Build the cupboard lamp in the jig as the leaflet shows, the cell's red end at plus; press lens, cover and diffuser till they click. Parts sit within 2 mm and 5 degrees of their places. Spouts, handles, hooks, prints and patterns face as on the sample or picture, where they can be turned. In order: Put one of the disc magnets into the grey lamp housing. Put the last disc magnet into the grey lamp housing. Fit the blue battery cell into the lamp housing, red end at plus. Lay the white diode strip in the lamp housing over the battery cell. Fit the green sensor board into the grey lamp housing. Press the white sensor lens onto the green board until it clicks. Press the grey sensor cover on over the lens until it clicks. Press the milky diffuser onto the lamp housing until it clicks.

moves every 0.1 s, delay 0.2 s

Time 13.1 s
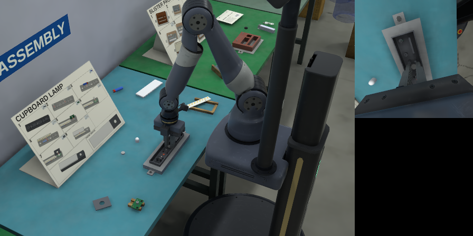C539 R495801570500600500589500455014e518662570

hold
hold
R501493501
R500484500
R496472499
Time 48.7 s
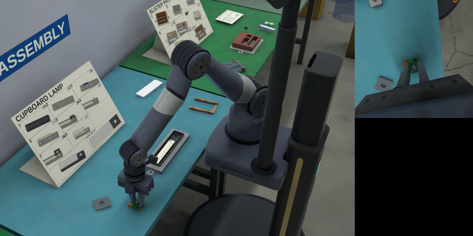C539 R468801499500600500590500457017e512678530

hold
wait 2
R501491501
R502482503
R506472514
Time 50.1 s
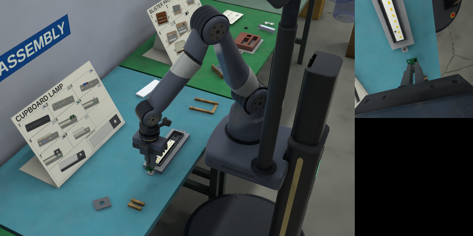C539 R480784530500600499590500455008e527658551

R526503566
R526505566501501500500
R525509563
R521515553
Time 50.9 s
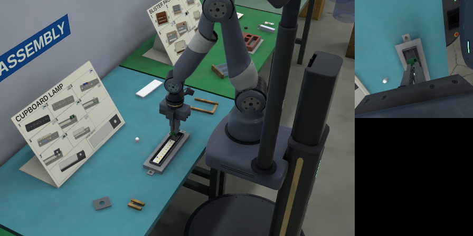C539 R501790580500600499589500454008e533654575

hold
R500500501
hold
hold
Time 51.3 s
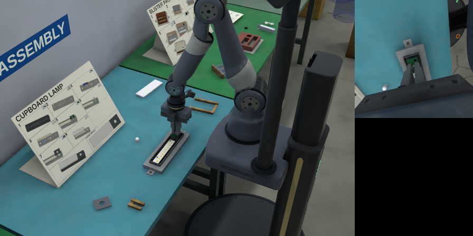C539 R502794582500600500589500454008e528656577

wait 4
R501504500500501500500
R501508499
R501509500
R501507500
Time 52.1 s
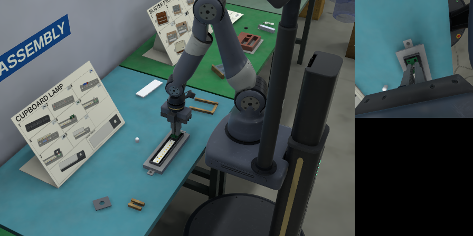C539 R501796582500600500588500453008e527656577

R501505500
R501504500
hold
hold
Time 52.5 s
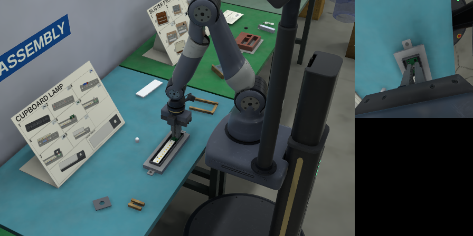C539 R502799582500600500588500453008e524659577

R500501501500500500511
hold
hold
R501500500
hold
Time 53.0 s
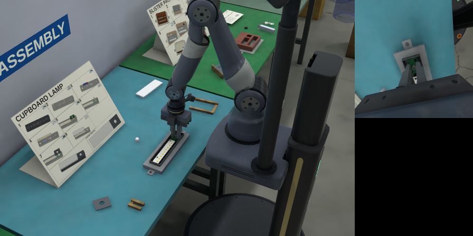C539 R501799582500600500588500453019e523659578

hold
hold
R500492501
R499483501
R491473500
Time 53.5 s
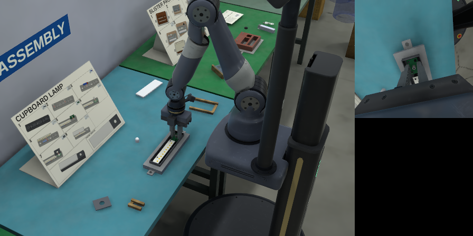C539 R502799582500600500588500453019e523659578

R479469500
R460474500
R445484500
R438495500
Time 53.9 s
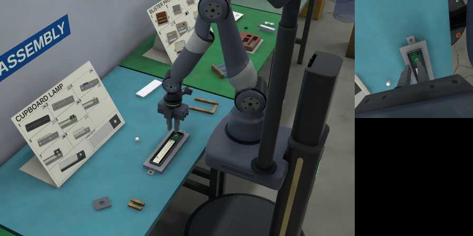C539 R497789582500600500588500453019e532654575

R439504501
R451514501
R466520500
R483519500
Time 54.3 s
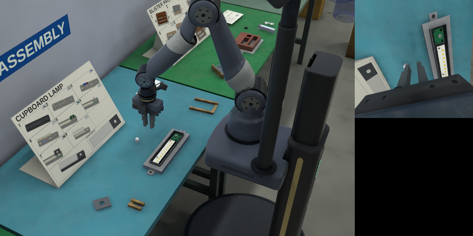C539 R472786582501600500588499453019e521660575

R496514501
R501508501
hold
hold
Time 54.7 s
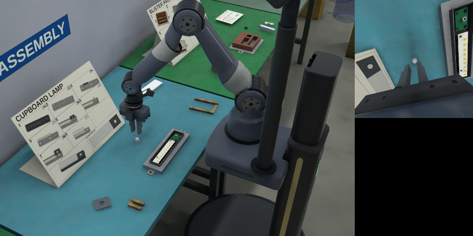C539 R462793582501600500588499453019e511667576

hold
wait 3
R502505499500500500513
R502512498
R501517499
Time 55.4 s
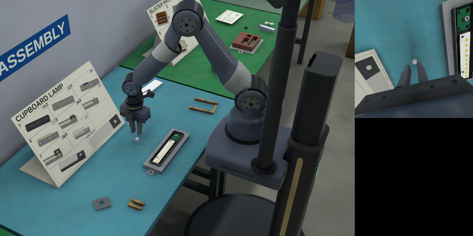C539 R462794582500600500588500453019e511667576

R501517500
R501513500
R501508500
hold
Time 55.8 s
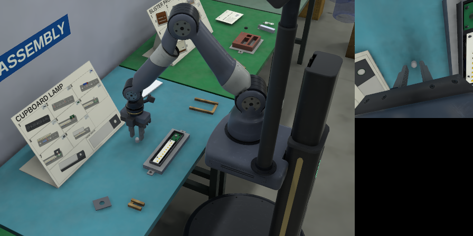C539 R462801582500600500588500453032e507671576

hold
hold
hold
R501499500500500500476
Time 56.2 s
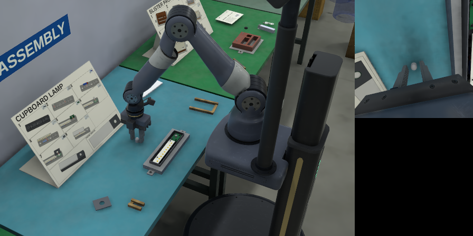C539 R462803582500600500588500453032e505672576

hold
hold
hold
hold
hold
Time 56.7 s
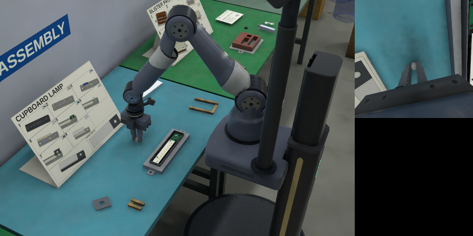C539 R463803582500600500588500453016e505672576

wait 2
R501492501
R502482500
R509469500
R518462500
R536465501
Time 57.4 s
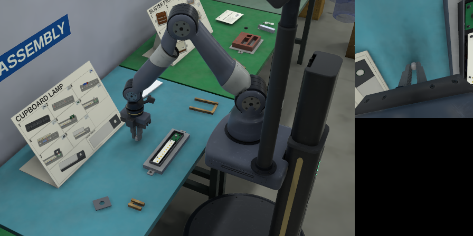C539 R463799582500600500588500453015e508670576

R553476501
R562488501
R563499501
R554510501
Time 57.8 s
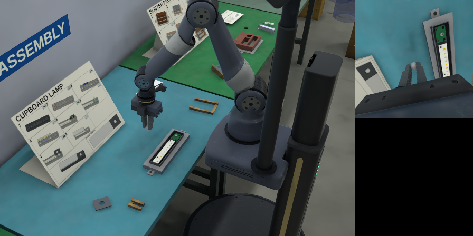C539 R477786582500600500588500453015e525658575

R540517501
R522518501
R508515501
R501509500
